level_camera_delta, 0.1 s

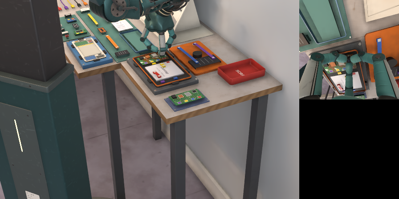R 5 810 1484, 0 100 0, 93 0 -36, 11, tips 0 -15 136, 11 6 136, -12 7 137. Base. Camera 836, -2 56 83, 100 4 0

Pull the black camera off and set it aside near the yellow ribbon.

R500498500500500500489t500509493i485493488m516493487
